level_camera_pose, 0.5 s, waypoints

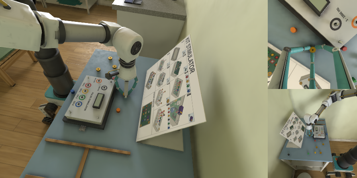R 2 545 395, 0 100 0, -2 -1 100, 18, tips 0 -15 198, 14 8 199, -13 8 199. Base. Camera 557, 6 78 62, 100 -8 0
R500636349500600500498499600018t500500500i500500500m500500500 B500500500

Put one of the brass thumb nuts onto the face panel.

R497622343500600500452500588003t500513496i480488492m519490493
